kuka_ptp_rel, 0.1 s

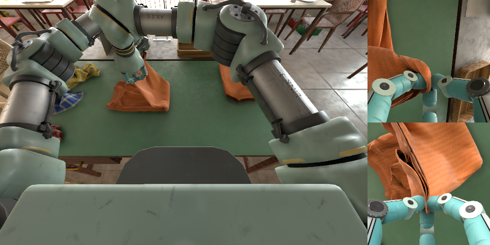R joints 102 -12 -90 72 -125 96 26, 522 200 1032, 31 15 -94, -81 -48 -34, 2, tips 0 -13 143, 6 1 143, -7 1 142. L joints 91 26 -78 64 -141 91 41, 746 214 1034, 53 0 -85, 73 51 45, 2, tips 0 10 143, 8 -3 143, -8 -3 143. Torso joints 351. Base. Head 0 58. Camera 96 2 1371, 53 0 -85, 0 -100 0

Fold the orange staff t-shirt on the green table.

R: PTP_REL {A1 0.02, A2 0.21, A3 0.01, A4 0.25, A5 0.00, A6 0.01, A7 0.03}
R: GRIP(24.6)
L: PTP_REL {A1 0.02, A2 -0.05, A3 -0.03, A4 0.08, A5 -0.04, A6 0.06, A7 0.11}
L: GRIP(25.5)
